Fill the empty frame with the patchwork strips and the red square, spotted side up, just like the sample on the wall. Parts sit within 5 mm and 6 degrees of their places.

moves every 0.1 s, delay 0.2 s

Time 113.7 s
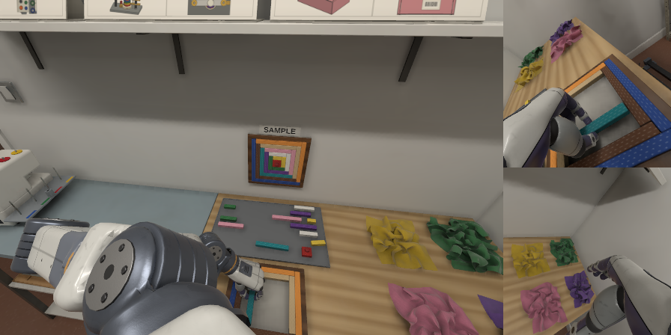C535 R609554309500600500586500551096t515488623i521606624m504606625r487607622l472604602e604534219 L497675330504600496401504514005t515467624i516439625m507455562r490457556l478458551e402591318

L500506499502500500500
L500506499502500499500
L500506500502500499500
L499504500
L500502500501500500500
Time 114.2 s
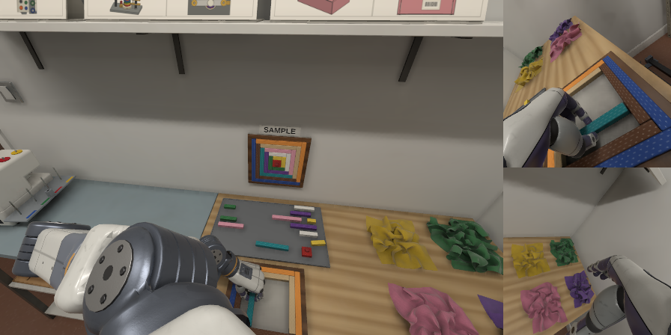C535 R609554309500600500586500551096t515488623i521606624m504606625r487607622l472604602e604534219 L497677330504600498401505514005t515467624i516439625m507455562r490457556l478458551e402592317

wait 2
Lt501490497
Lt500495499i501505499
Lt500501500i500499500
Lt500502500i500498500
Lt500504500i500496500
hold
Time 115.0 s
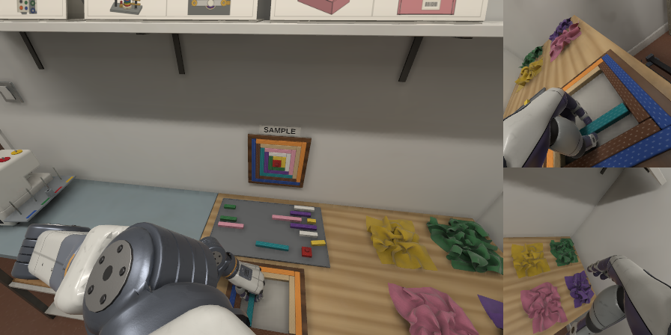C535 R609554309500600500586500551096t515488623i521606624m504606625r487607622l472604602e604534219 L497678330504600499401505514007t515469624i516438625m507455562r490457556l478458551e402593317

Lt500503500m500500501r500501501l500500501
Lm500501506r500502504l500502503
Li499499500m499500507l501503504
L501499499500501505500m500501504r500501506l500501504
L502498499501501512500m500502504r500501505l500500502
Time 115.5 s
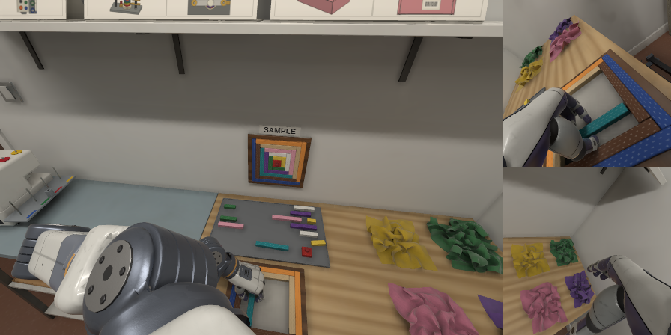C535 R609554309500600500586500551096t515488623i521606624m504606625r487607622l472604602e604534219 L497678330504600499401505514012t515473624i516435625m507456566r490459558l478459553e402593317

L503497500503500517500m500501504r500501504l500500502
L503497500503500519500m500501503r500500502
L503498500503500519500m500500502r500500502l500500502
L503498500503500519500m500499502
L498498501502500514500l500500502
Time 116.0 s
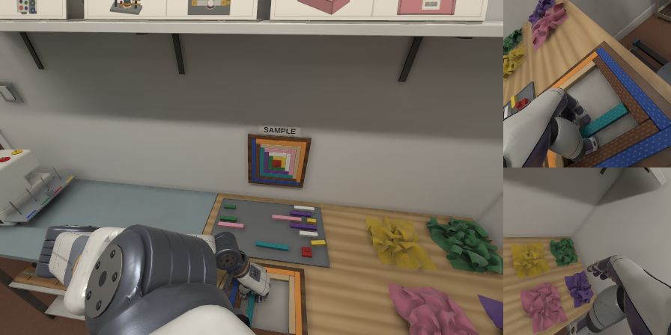C535 R609554309500600500586500551096t515488623i521606624m504606625r487607622l472604602e604534219 L497677330480598502403480515012t515473624i515434625m507458572r490460564l478460557e407598320

L490498502501500507500l501501502
L484500502
L485500502
L490500502
L496500501
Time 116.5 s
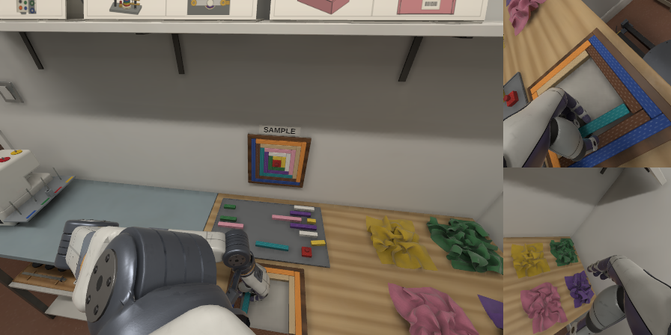C535 R609554309500600500586500551096t515488623i521606624m504606625r487607622l472604602e604534219 L493676331465593505408464514013t515473624i515434625m507457574r490460566l479461560e411600325

hold
hold
hold
L503500499
L506500499
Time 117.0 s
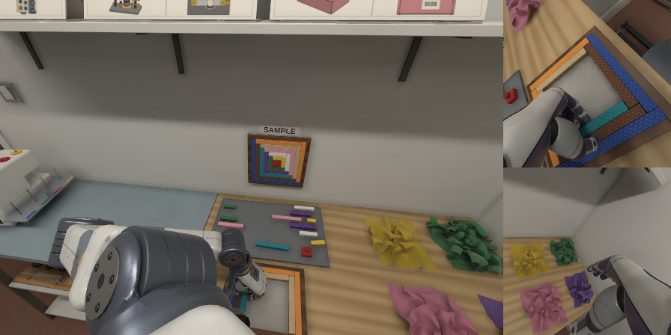C535 R609554309500600500586500551096t515488623i521606624m504606625r487607622l472604602e604534219 L491676331465593505408464514013t515473624i515433625m507457574r490460566l479461560e409598324

L507497499
L504493500
L501487500
L500483500
L501486503501496499500
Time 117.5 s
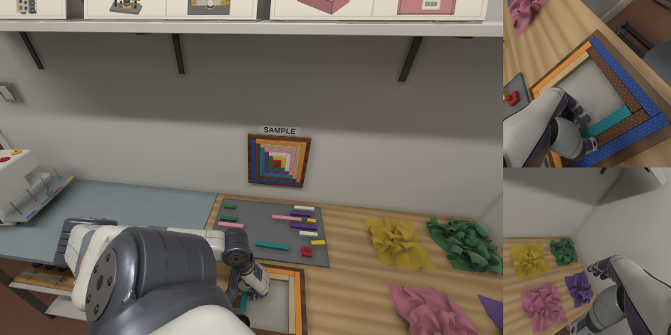C535 R609554309500600500586500551096t515488623i521606624m504606625r487607622l472604602e604534219 L494675331465593505408464514013t515473624i515433625m507457574r490460566l479461560e411599325

L503491507502491498500
L505496512502486496500
L507498516503483496500
L509499520503481496500
L510499521504481496500
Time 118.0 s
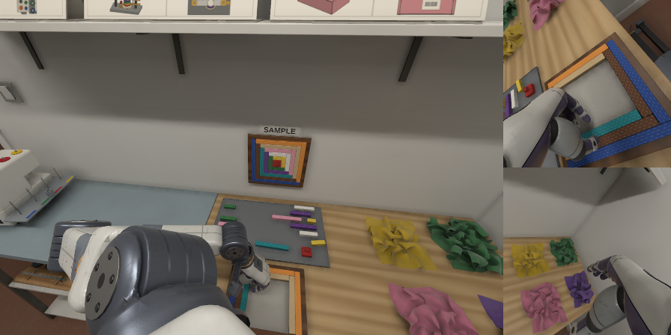C535 R609554309500600500586500551096t515488623i521606624m504606625r487607622l472604602e604534219 L495669334468595503405468499013t515473624i515433625m507457574r490460566l479461560e409598323

L510499522504482495500
L510499522504482495500
L510499523503481495500
L511500523503481496500
L511500522504482496500e515523487
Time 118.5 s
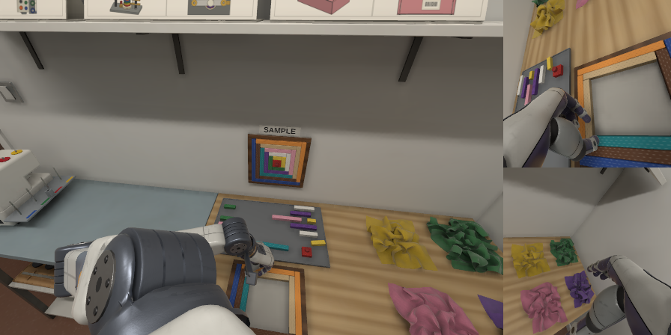C535 R609554309500600500586500551096t515488623i521606624m504606625r487607622l472604602e604534219 L501669345476597499409477466013t515473624i515433625m507457574r490460566l479461560e411607316

L510500521504482496500
L510500521504481495500
L510500522504481495500
L510500522504482496500
L510500522504482496500
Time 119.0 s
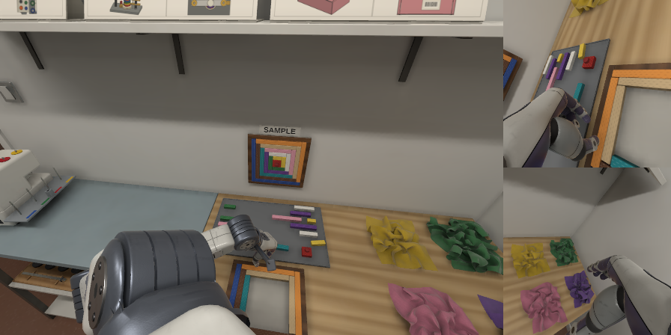C535 R609554309500600500586500551096t515488623i521606624m504606625r487607622l472604602e604534219 L507669357485599497424486436013t515473624i515433625m507457574r490460566l479461560e419618310

L511501522503481496500
L511501522503481496500
L511501522504481495500
L510503521504482496500
L509505519504482496500
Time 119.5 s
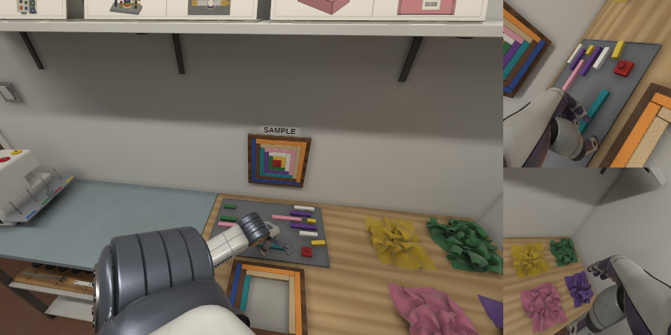C535 R609554309500600500586500551096t515488623i521606624m504606625r487607622l472604602e604534219 L512669368493600499449495414013t515473624i515433625m507457574r490460566l479461560e431628306

L508507516504482496500
L506510512503484496500
L504513508503488497500
L502510504502494499500
hold
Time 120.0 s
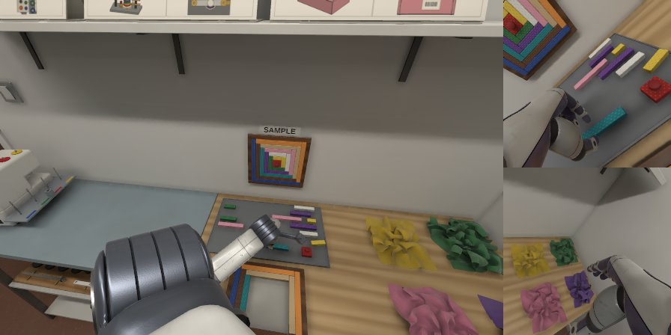C535 R609554309500600500586500551096t515488623i521606624m504606625r487607622l472604602e604534219 L517673377500600503477503403013t515473624i515433625m507457574r490460566l479461560e444636301

L500500500500499500500
hold
hold
hold
L500502502
L500504503500501499500
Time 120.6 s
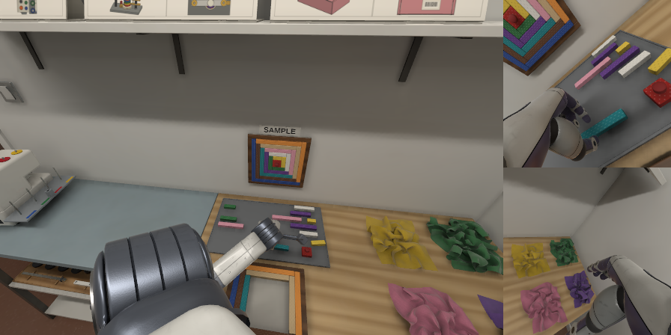C535 R609554309500600500586500551096t515488623i521606624m504606625r487607622l472604602e604534219 L517675377500600504481504402013t515473624i515433625m507457574r490460566l479461560e447637300

L500505503
L500506501
L500506500
L500506499
L500506499
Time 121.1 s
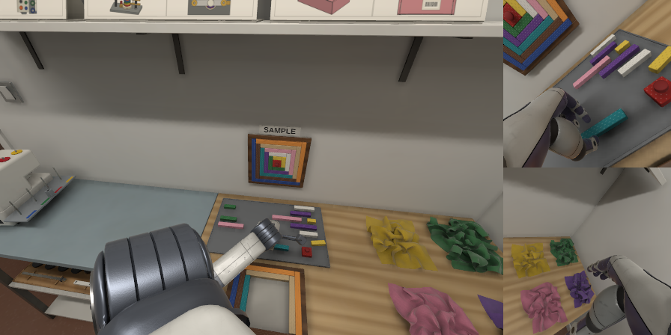C535 R609554309500600500586500551096t515488623i521606624m504606625r487607622l472604602e604534219 L517677378501600504480505402013t515473624i515433625m507457574r490460566l479461560e447637300

L500504500
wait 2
L500500500
Lt500498500i500502500
Lt500495500i501505500
hold
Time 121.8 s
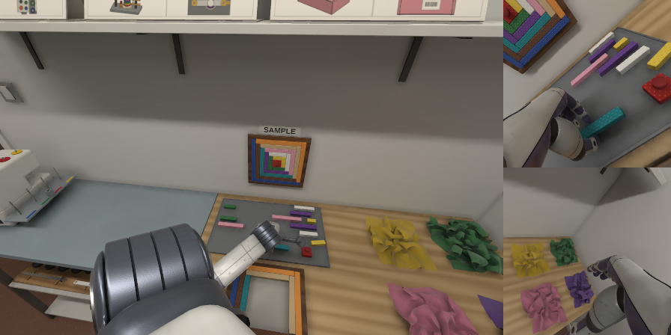C535 R609554309500600500586500551096t515488623i521606624m504606625r487607622l472604602e604534219 L517679378501600504480505402013t515473624i515433625m507457574r490460566l479461560e447637299

Lt500498500
Lt500496499i500505499l500500499
Lt501491497i501509497m500500497r500500498l500500498
Lt501488496i502512496r500500497l501500497
L500495500m500500497r500500497
L500487500m500500497r500500497l501499497
L499481495t501489497m500500497r500500497
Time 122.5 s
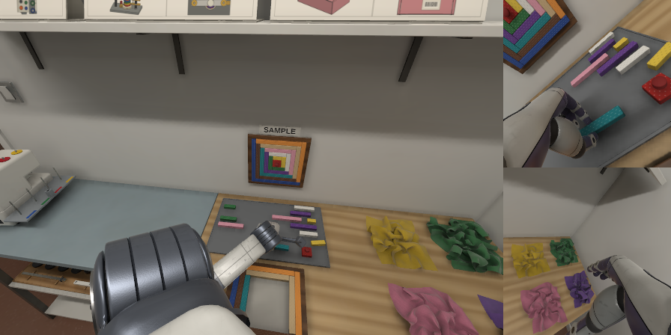C535 R609554309500600500586500551096t515488623i521606624m504606625r487607622l472604602e604534219 L517679378501600504480505402004t515467624i516439625m507457572r490460564l479461558e447637299

L498481487500499500500m500500497r500500497l500500498
L496485474m500500497r500500497l500500498e491500485
L495490463500499499500e487499476
L494494453500499499500m500500497r500499498l500499498e485498466
L493496448499499499500e477493470
